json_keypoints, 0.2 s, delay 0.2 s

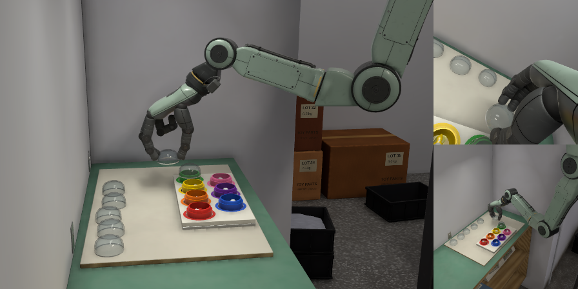R 562 -281 95, 1 -1 -100, 91 -42 1, 41, tips 20 25 149, 31 85 150, 8 85 149, -13 51 67. Base. Camera 906 919 464, -35 -90 -27, -93 36 1
{"arm": {"points": [561.5, -280.2, 215.4, 534.5, -268.3, 95.1, 589.7, -294.1, 95.6], "thumb": [19.6, 25.1, 148.6], "index": [30.8, 85.3, 150.1], "middle": [7.8, 85.0, 149.5], "ring": [-13.5, 51.4, 67.4]}, "base": [0.0, 0.0, 0.000]}

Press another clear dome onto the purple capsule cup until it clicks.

{"arm": {"points": [505.8, -199.9, 212.9, 484.5, -190.0, 93.0, 526.5, -209.5, 92.9], "thumb": [20.4, 36.9, 146.5], "index": [30.1, 78.7, 148.7], "middle": [7.4, 79.5, 147.8], "ring": [-13.4, 51.0, 67.5]}}
